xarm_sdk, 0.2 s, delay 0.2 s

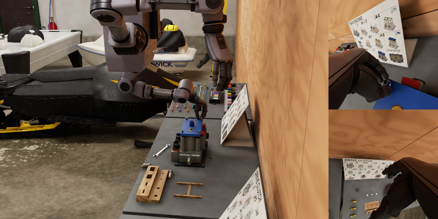R 376 -456 1452, -40 23 -89, 71 -54 -46, 96, tips 15 -12 123, 26 105 124, 5 106 125, -16 106 122, -40 102 103. L 277 376 992, 0 -1 -100, -63 -78 1, 16, tips 15 -31 124, 22 -62 125, 5 -62 125, -11 -40 65, -27 -38 59. Base. Camera 432 -1629 1753, -17 93 -33, 99 17 -2
right.set_servo_cartesian([376.5, -456.1, 1451.8, -152.8, 2.9, 54.2])
right.set_gripper_position(850)
right.move_thumb(15.1, -12.1, 123.1)
right.move_index(25.9, 105.4, 124.4)
right.move_middle(5.0, 106.3, 125.3)
right.move_ring(-16.1, 106.2, 121.7)
right.move_little(-39.7, 102.0, 103.2)
left.set_servo_cartesian([277.4, 376.3, 992.5, 179.6, -0.3, -39.0])
left.set_gripper_position(142)
left.move_thumb(14.9, -31.1, 124.4)
left.move_index(21.8, -62.2, 125.3)
left.move_middle(5.0, -62.1, 125.2)
left.move_ring(-11.3, -40.0, 65.5)
left.move_little(-27.1, -38.0, 59.2)
base.move(0.0, 0.0, 0.0)

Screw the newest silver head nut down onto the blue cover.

right.set_servo_cartesian([376.6, -456.0, 1451.6, -152.7, 2.8, 54.3])
right.move_thumb(15.0, -12.0, 123.1)
left.set_servo_cartesian([278.6, 376.0, 992.9, 179.8, 0.1, 14.1])
left.set_gripper_position(97)
left.move_thumb(14.9, -34.9, 124.4)
left.move_index(21.8, -58.7, 125.3)
left.move_middle(5.0, -58.6, 125.2)
left.move_ring(-11.5, -40.4, 65.0)
left.move_little(-27.4, -38.2, 58.8)
